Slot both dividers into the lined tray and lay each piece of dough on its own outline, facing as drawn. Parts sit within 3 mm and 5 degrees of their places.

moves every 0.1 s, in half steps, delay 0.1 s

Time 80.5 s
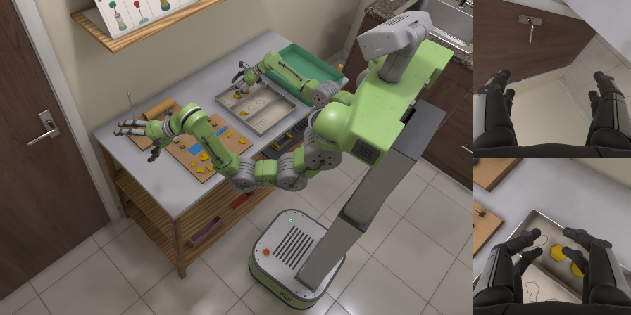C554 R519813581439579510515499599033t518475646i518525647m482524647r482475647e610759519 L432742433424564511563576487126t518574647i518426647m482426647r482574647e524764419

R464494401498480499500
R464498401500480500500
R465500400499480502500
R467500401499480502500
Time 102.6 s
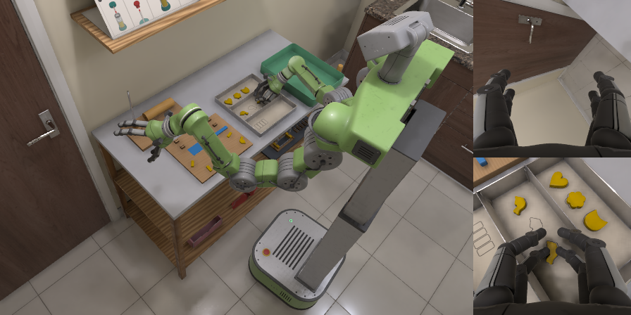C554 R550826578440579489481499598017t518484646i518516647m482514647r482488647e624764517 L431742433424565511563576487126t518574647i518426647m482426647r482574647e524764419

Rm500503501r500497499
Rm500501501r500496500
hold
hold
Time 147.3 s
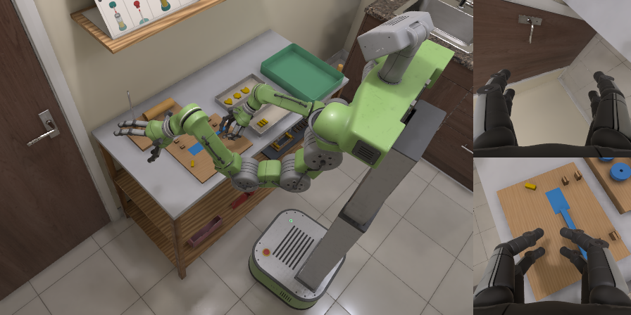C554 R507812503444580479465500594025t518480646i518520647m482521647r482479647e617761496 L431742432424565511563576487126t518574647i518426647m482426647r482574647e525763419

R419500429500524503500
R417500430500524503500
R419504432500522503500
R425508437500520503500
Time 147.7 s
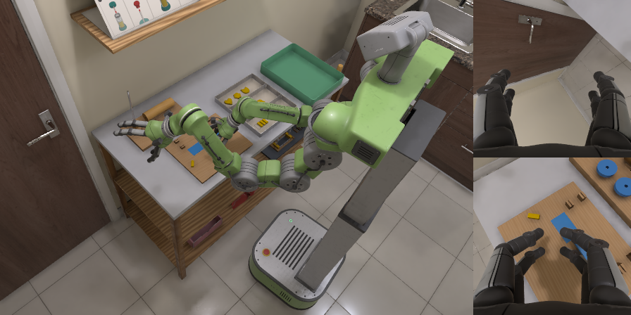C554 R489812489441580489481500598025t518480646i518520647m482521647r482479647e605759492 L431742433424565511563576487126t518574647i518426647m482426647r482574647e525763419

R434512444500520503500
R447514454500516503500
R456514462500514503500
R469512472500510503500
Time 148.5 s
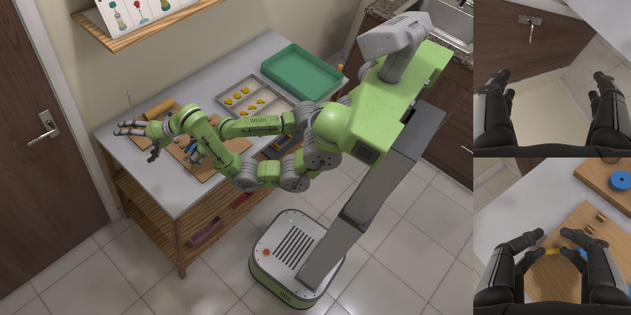C554 R471817475439579500499500600025t518480646i518520647m482521647r482479647e585755483 L431742432424565511563576487126t518574647i518426647m482426647r482574647e525763419

hold
R504510501
R504520501499498502500
R504524501
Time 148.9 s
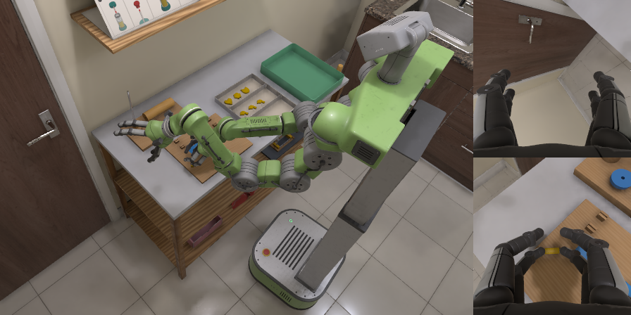C554 R471819475439579499498500600025t518480646i518520647m482521647r482479647e585755483 L431742433424565511563576487126t518574647i518426647m482426647r482574647e525763419

R504522501
R503518500500498500500
R503510500
hold
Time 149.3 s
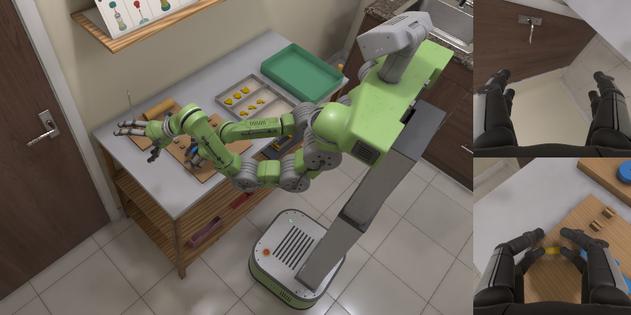C554 R471823474438579498497500600025t518480646i518520647m482521647r482479647e585757483 L431742432424565511563576487126t518574647i518426647m482426647r482574647e525763419

R504500501
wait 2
Rm500496500r500504500
hold
Rm500496500r500504500
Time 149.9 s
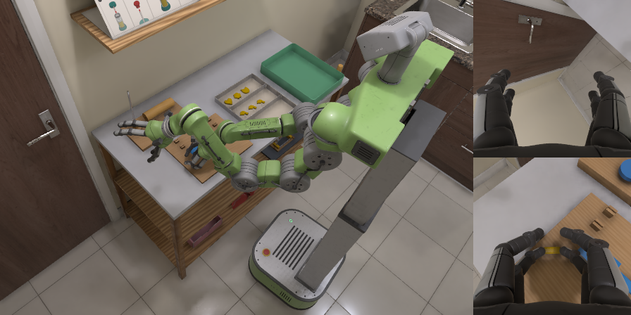C554 R471823475438579498497500600025t518480646i518520647m482519647r482481647e585757483 L431742432424565511563576487126t518574647i518426647m482426647r482574647e525763419

Rm500496500r500505500
Rm500496499
Rm500495499r500505499
Rm500494499r500507498
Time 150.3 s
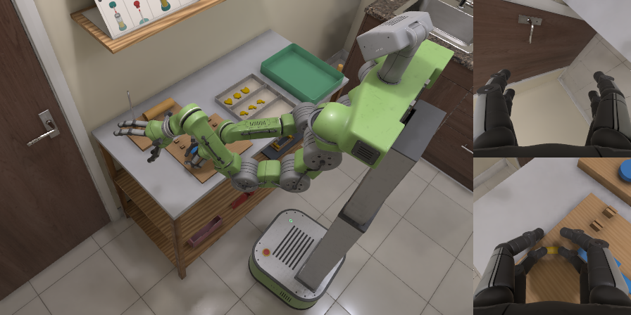C554 R471823475438579498497500600025t518480646i518520647m482517648r482484648e585757483 L431742432424565511563576487126t518574647i518426647m482426647r482574647e525763419

Rm500494498
Rm500493498
hold
Rr500507498
hold
R503498500
R503490500
R504482501
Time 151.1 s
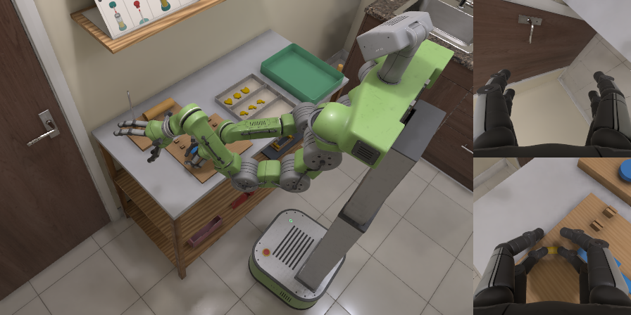C554 R471823474439579498497500600025t518480646i518520647m482516648r482485648e585757483 L431742432424565511563576487126t518574647i518426647m482426647r482574647e525763419

R504466501
R511456506500498500500
R530448524500490500500
R556456545500482500500
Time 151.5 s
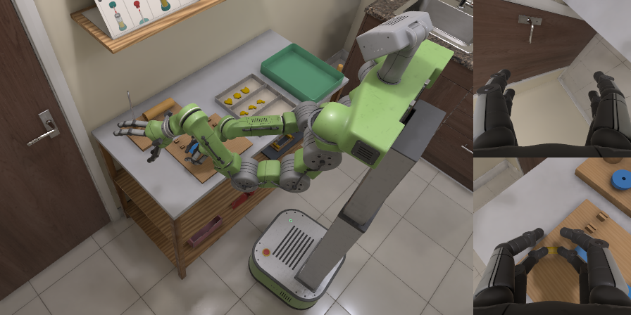C554 R472816475439579497495500600025t518480646i518520647m482516648r482485648e587756484 L431742432424565511563576487126t518574647i518426647m482426647r482574647e525763419

R576472562500476500500
R587490571500472500500
R590500573500472500500
R589504572500472500500
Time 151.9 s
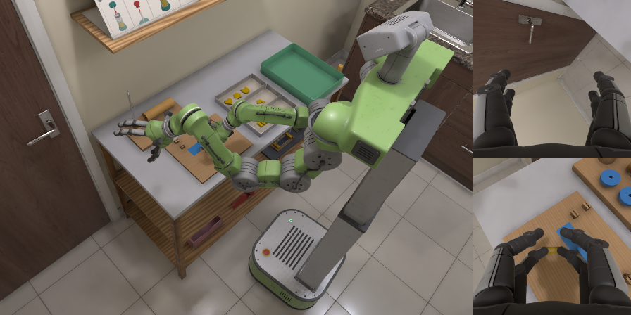C554 R488812488440579487478500598025t518480646i518520647m482516648r482485648e601758490 L432742433424565511563576487126t518574647i518426647m482426647r482574647e525763419

R590504570500472500500
R589504572500472500500
R590504573500472500500
R589504575500472500500
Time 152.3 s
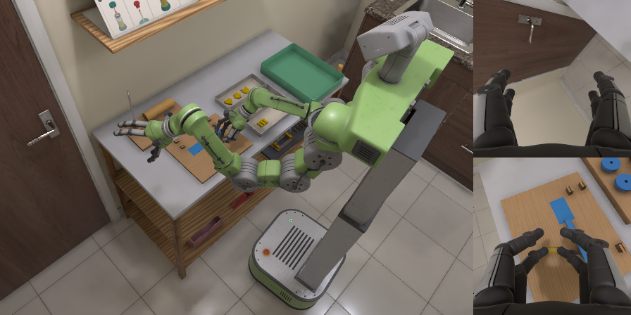C554 R506812502443578475460500592025t518480646i518520647m482516648r482485648e615761495 L431742432424565511563576487126t518574647i518426647m482426647r482574647e525763419

R588504576501472498500
R588506576500472497500
R583504570498474499500
R576506562498476499500
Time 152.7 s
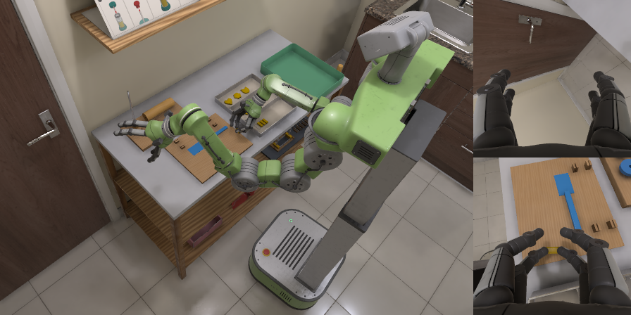C554 R524813517449578465443500582025t518480646i518520647m482516648r482485648e621761499 L431742433424565511563576487126t518574647i518426647m482426647r482574647e525763419

R566504549501480498500
R555502540501482498500
R543502530500486500500
R532502524500490500500
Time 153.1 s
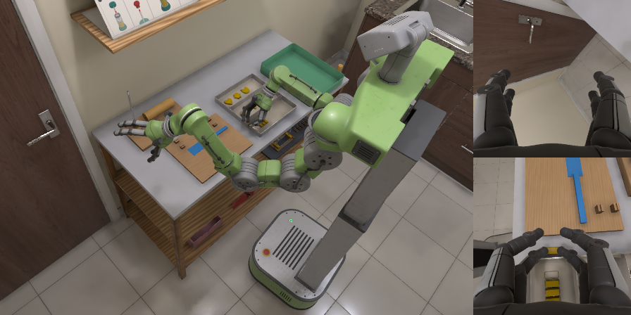C554 R536814526454579458432500573025t518480646i518520647m482516648r482485648e623760502 L431742433424565511563576487126t518574647i518426647m482426647r482574647e525763419

R518502512
hold
R503498500
hold
R504500501
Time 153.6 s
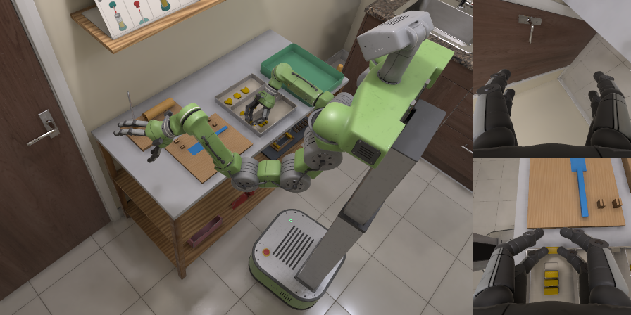C554 R539814528456579457430500571025t518480646i518520647m482516648r482485648e623759503 L431742433424565511563576487126t518574647i518426647m482426647r482574647e525763419

R512508507
R523516516
R532526521500498500500
R534532522
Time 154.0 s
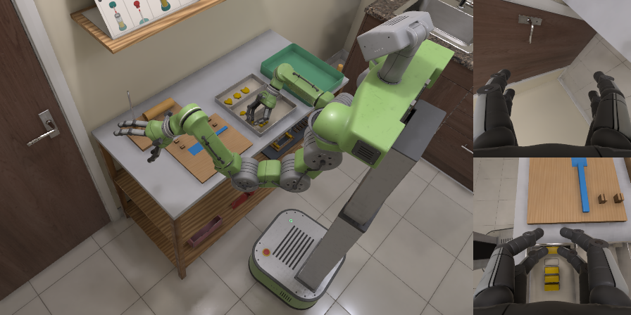C554 R542816531456578457430500571025t518480646i518520647m482516648r482485648e624760503 L431742433424565511563576487126t518574647i518426647m482426647r482574647e525763419

R526536519
R517534514501500498500
R509528505
R504518501
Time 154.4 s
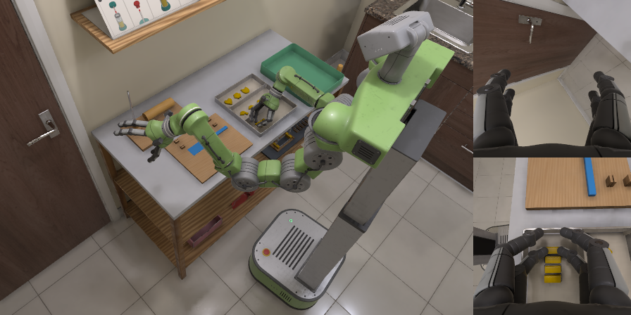C554 R547824534457579456429500570025t518480646i518520647m482516648r482485648e625762504 L431742433424565511563576487126t518574647i518426647m482426647r482574647e525763419

R503508500
R503502500
hold
hold
Rm500504500r500496500
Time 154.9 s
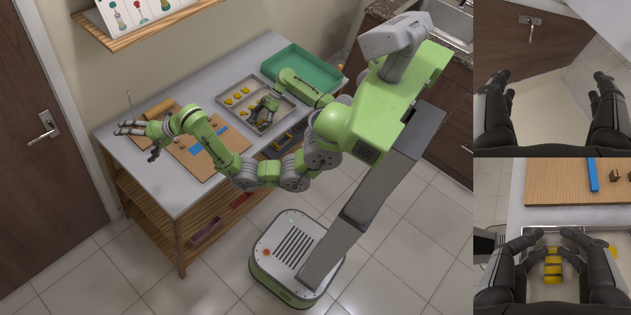C554 R547826534457579456429500570025t518480646i518520647m482516648r482485648e625763504 L431742433424565511563576487126t518574647i518426647m482426647r482574647e525763419

Rr500497500
Rm500503499r500497499
Rm500503500r500497500
Rr500497500
Rm500502500r500497500
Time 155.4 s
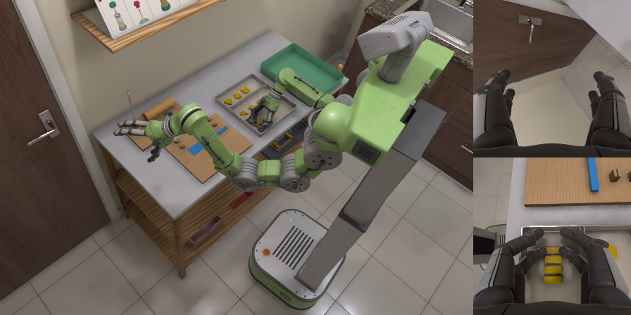C554 R547826534457579456429500570025t518480646i518520647m482520647r482482647e625763504 L431742433424565511563576487126t518574647i518426647m482426647r482574647e525763419

hold
hold
hold
R501480498t500494500i500505500m500505499r500495499
R502458501t500489500i500511500m500510499r500489499
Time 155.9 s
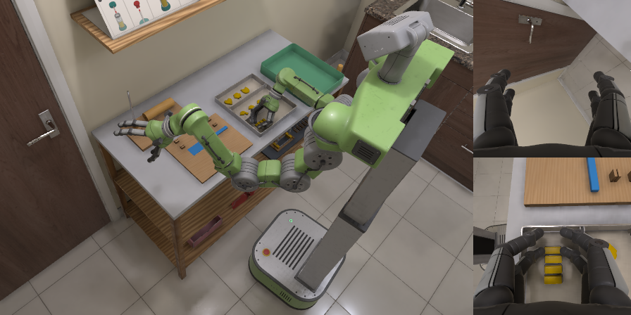C554 R547825534457579456429500570025t518480646i518520647m482521647r482479647e625763504 L431742433424565511563576487126t518574647i518426647m482426647r482574647e525763419

R507434508499500502500t500488500i500512500m500511500r500488500
R516422515499502502500
R538426533497502503500
R561442549495502503500m500502500
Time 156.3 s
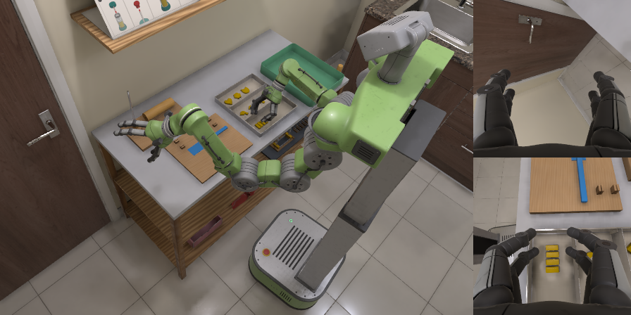C554 R549812536456579457430499571049t518467646i518532647m482532647r482468647e626759504 L431742433424565511563576487126t518574647i518426647m482426647r482574647e525763419

R577460560495504503500
R584476565496504502500
R581486563496502502500
R573488559497502503500
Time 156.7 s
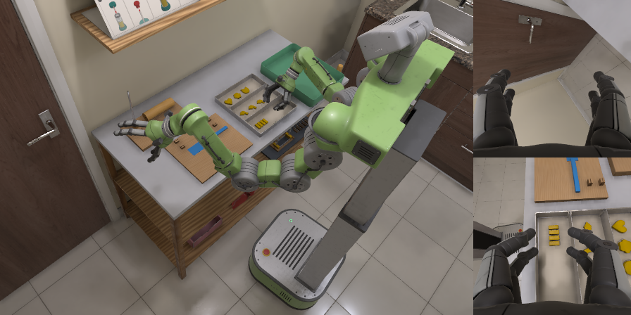C554 R564804549452576456432500573050t518467646i518533647m482533647r482467647e629754507 L431742433424565511563576487126t518574647i518426647m482426647r482574647e525763419

R561488552497502503500
R551490542499502502500
R539492531
R528494523500502500500
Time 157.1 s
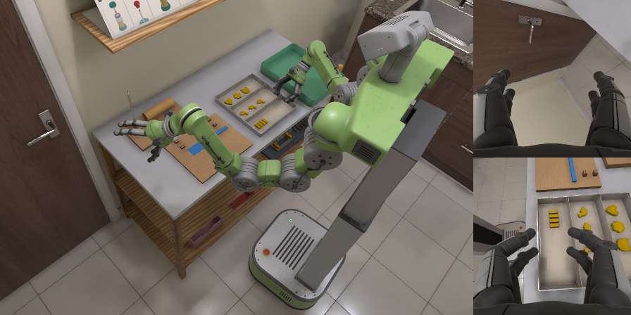C554 R576802559450574455433500574050t518467646i518533647m482533647r482467647e631751513 L431742433424565511563576487126t518574647i518426647m482426647r482574647e525763419

R517496511
hold
hold
hold
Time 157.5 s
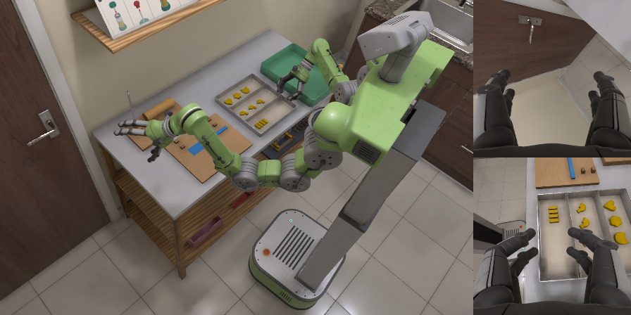C554 R579801561450574456434500575050t518467646i518533647m482533647r482467647e631750515 L432742433424564511563576487126t518574647i518426647m482426647r482574647e525763419

R501500498
hold
R501500498
hold
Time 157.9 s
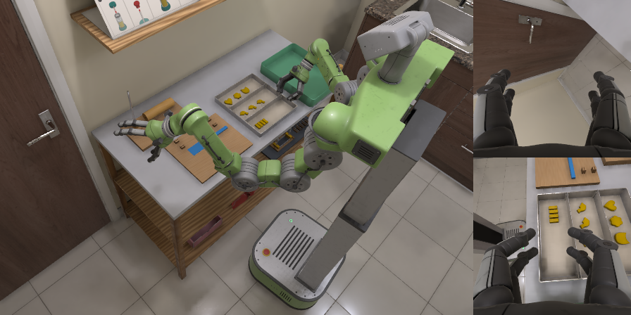C554 R578801561450574456434500575050t518467646i518533647m482533647r482467647e631750515 L431742433424565511563576487126t518574647i518426647m482426647r482574647e525763419

hold
R501500498
hold
hold
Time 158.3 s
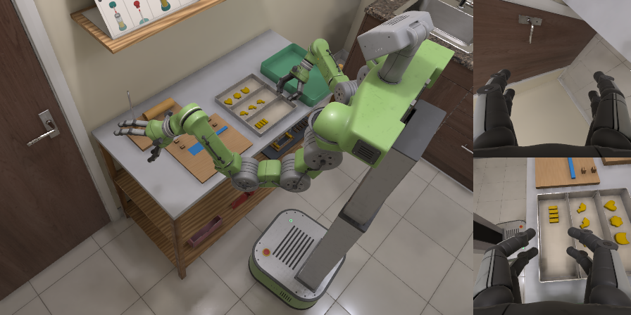C554 R578801561450574456434500575050t518467646i518533647m482533647r482467647e631750515 L432742433424565511563576487126t518574647i518426647m482426647r482574647e525763419

done
